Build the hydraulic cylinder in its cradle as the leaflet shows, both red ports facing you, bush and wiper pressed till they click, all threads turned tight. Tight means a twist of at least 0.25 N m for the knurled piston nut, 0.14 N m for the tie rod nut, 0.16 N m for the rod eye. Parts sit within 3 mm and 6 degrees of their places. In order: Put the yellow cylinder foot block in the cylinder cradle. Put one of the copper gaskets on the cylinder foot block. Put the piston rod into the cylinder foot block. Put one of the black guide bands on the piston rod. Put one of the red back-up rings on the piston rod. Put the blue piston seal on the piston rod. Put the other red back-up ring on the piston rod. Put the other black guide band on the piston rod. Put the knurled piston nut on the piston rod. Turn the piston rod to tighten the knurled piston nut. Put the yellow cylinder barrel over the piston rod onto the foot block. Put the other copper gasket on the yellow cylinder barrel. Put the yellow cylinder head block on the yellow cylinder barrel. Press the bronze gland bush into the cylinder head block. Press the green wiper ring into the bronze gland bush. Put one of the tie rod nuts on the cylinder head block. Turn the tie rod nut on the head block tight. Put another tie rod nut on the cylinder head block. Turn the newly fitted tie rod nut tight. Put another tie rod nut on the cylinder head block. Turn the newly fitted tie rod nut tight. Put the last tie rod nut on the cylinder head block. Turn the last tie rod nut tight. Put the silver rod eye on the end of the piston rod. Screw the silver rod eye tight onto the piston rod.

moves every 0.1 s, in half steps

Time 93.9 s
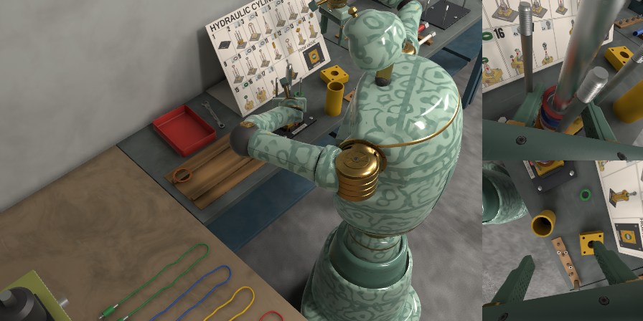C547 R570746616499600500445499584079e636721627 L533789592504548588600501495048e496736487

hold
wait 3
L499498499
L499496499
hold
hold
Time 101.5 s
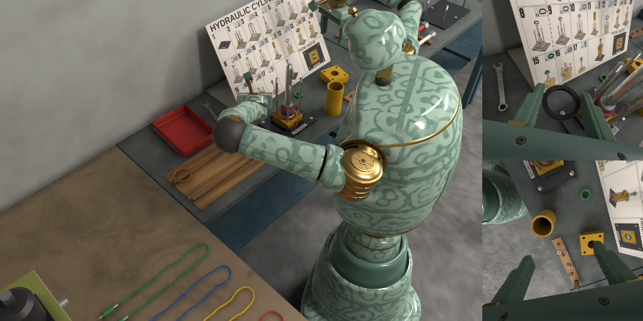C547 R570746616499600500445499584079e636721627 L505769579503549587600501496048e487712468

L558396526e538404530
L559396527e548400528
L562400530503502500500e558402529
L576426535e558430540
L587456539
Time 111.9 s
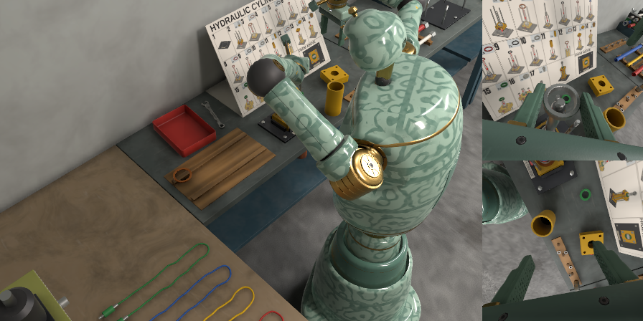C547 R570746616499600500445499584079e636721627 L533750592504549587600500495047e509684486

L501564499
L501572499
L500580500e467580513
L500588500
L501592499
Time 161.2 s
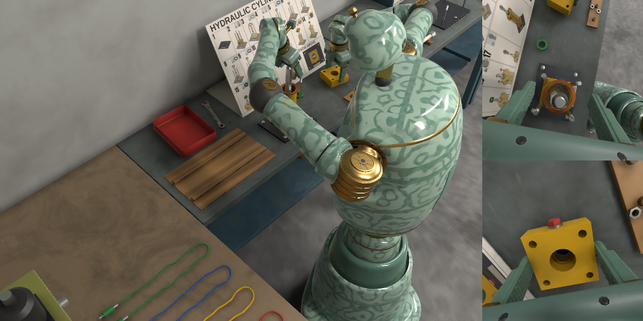C547 R584811649500600501547501412079e646729622 L535755590531590530567502426072e510712502

R500498500500500500490 L500430500
R500498500500500500490 L500454500
R500498500500500500490 L500478500
hold
hold
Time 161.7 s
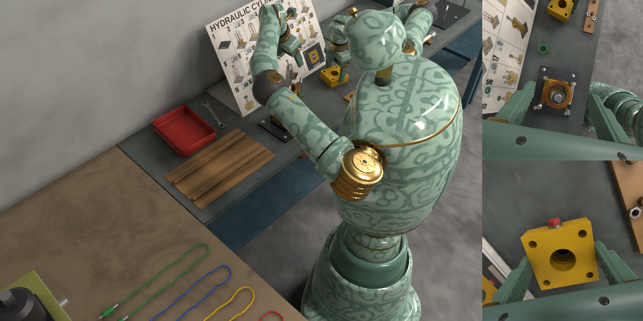C547 R584811649500600501547501412080e647729622 L535746590531590530567501426072e512706502

hold
L501498499
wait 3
R499476499 L478498491508498488472
R497450494 L458498480519496474500
R479418475500504500500 L450500462535496453500
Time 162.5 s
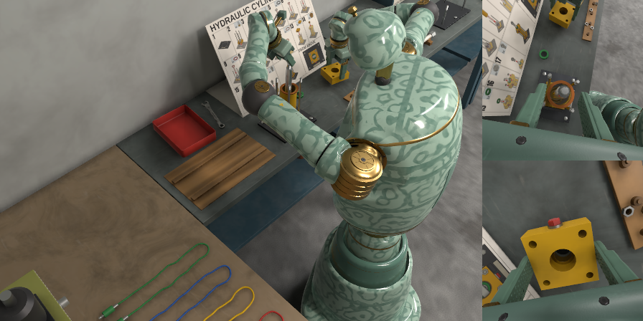C547 R584806649501600500546500411080e648729622 L529746589542582539569499427044e505710497

R464394456501510501500 L456504451550494437500
R451390444501524501500 L474504460559486430500
R447400440501536501500 L492500476564476428500
R448406438499542501500e468498520 L501496493559464430500
R448406436499544501500 L500494500554454433500
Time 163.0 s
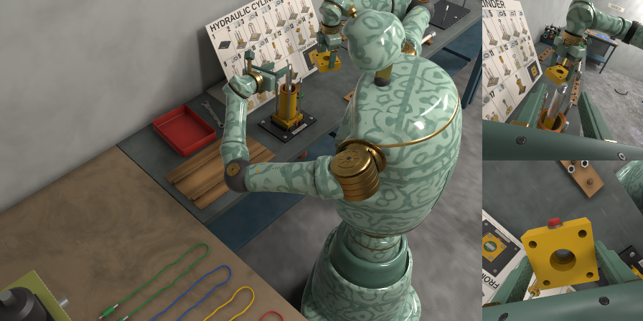C547 R571781634501600500518500402080e644727624 L524746582560513579580490441044e491753469

R446404434501544501500 L499494499544450440500
R445404436501546501500 L497494494537448448500e583622460
R446404437500546503500 L502498486531452461500
R448404436500544503500 L510504477523460475500
R448406436500544500500e424462517 L520514464510476493500e460470458
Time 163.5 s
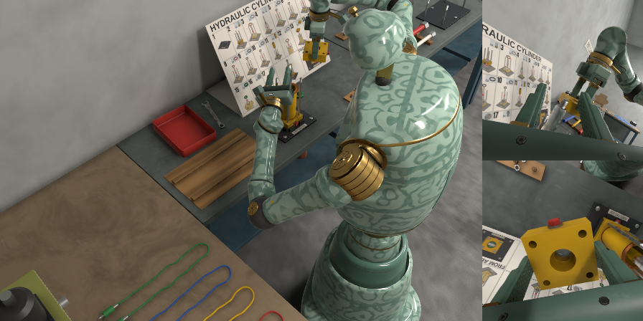C547 R557757617500600500476500403080e628722630 L525747579520472594592472472044e506780458

R445408436500546500500e418452512 L526520454499488504500e429430459
R440416429501546501500 L524526454488490513500
R439430422501546501500 L521528457481490521500
R433454419501546501500 L514530456477486528500
R433476419500542500500 L509530451473480532500
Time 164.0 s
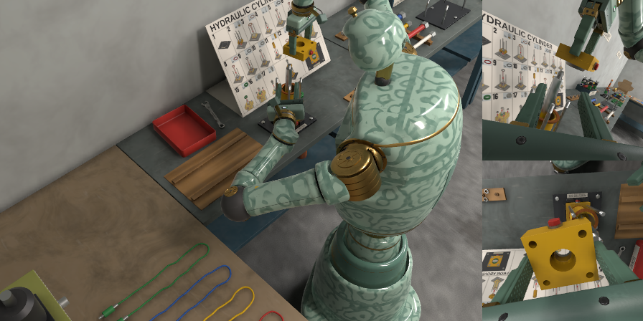C547 R539742597500600501436501423080e602711631 L530755566512488599598486486044e489758449

R448488436499532501500 L508526453474482531500
R466492458500522503500 L508520459480486528500
R485492478 L509508476487494518500
R497490492500502500500 L505500491495498506500
hold
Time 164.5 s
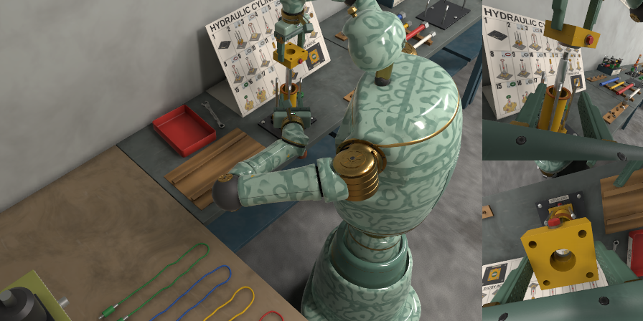C547 R533742589500600501427500432080e589710629 L531758559504503600600501496044e484745449

hold
L501498499
hold
R501498499
R500510500
R500520500
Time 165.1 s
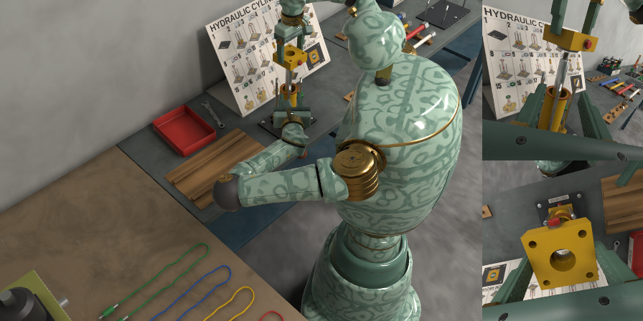C547 R532745589500600501427500432080e589711629 L531758560504502600600501496044e485745449

R501524499501500501500
R501532499
R501542499
R501542499
R501536499
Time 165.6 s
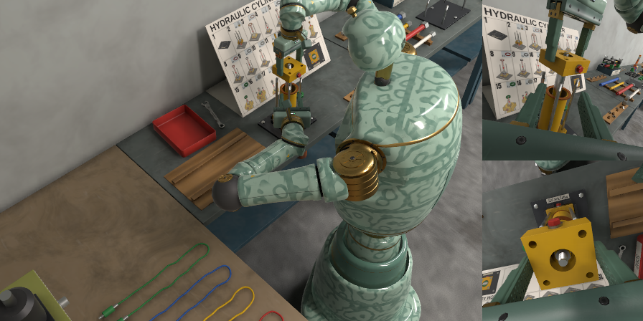C547 R532758589499600501427500432080e590718630 L531758560504503600600501496044e485745449

R501520499
hold
hold
R503490497
hold
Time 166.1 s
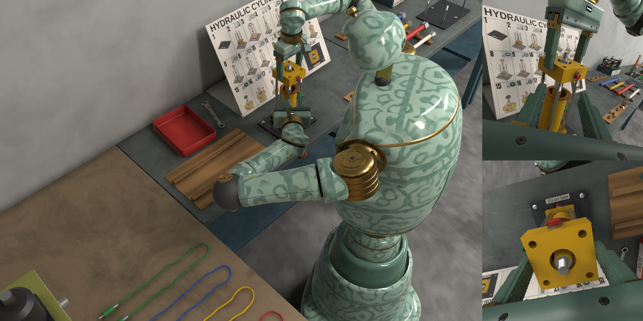C547 R532760589499600501427500432080e591720630 L531758560504502600600501496044e485745449

L502506507
R501490499 L504518522
L504530537
L503536547
L503538549
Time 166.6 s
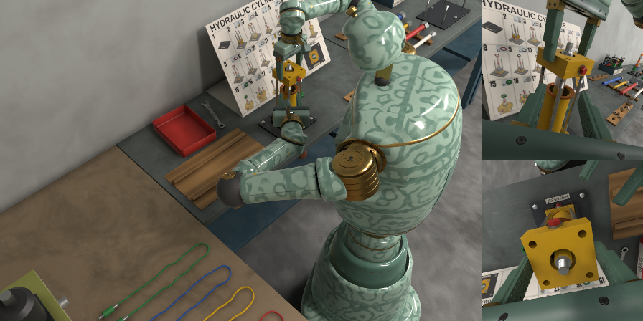C547 R532760589499600501427500432080e591720630 L532765569504502600600501496044e487750455

L503538549
L502536545
L502530540e516514533
L502520524
L503508508
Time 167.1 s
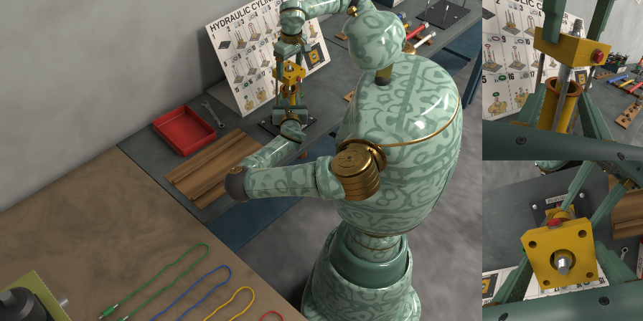C547 R532760589499600501427500432080e591720630 L532773579504502600600501496044e491756464

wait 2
L501498499
hold
L503498503
L505500513500502500500
L504502517
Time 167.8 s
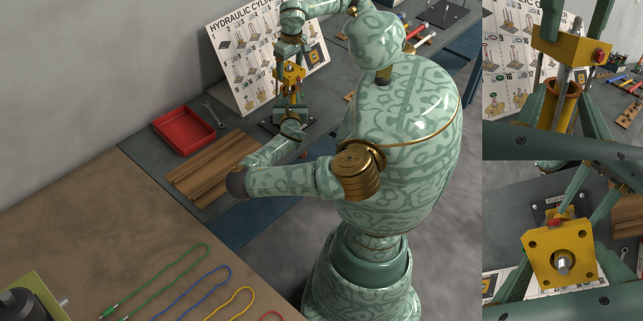C547 R532760589499600501427500432080e591720630 L532774581505503600600501495044e492756466

L499500513
L496498507
L496498504
L499498504
hold
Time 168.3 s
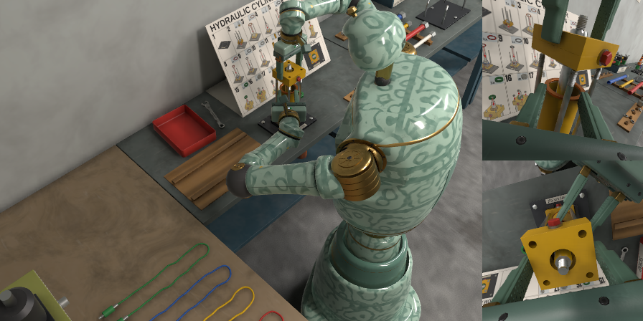C547 R532760589499600501427500432080e591720630 L531774584505503600600501495044e493756468

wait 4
L503498497
hold
hold
hold
L503494481
L506486462
L503468446
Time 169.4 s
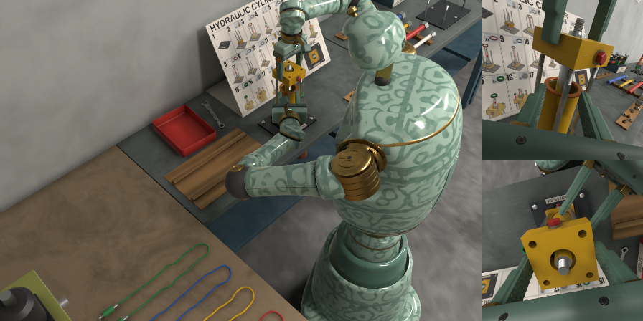C547 R532760589499600501427500432080e591720630 L532772580505503600600501495044e491756465

L500454435
L500446429
L500444429
L502452442
L501464457
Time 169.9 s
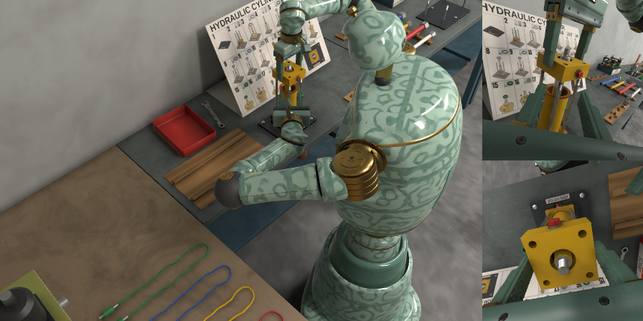C547 R532760589499600501427500432080e591720630 L532760562505503600600501495044e485746451

L502480477
hold
hold
hold
R503498497
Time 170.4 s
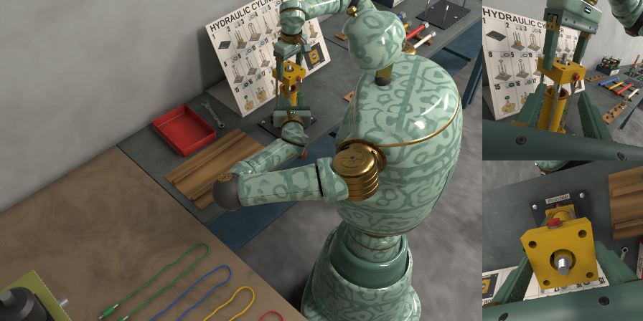C547 R532760589499600501427500432080e591720630 L532757560505503600600501495044e484745449

R504508496503502500500
R504514498
R501512499500500500500
R501512499
R503510497
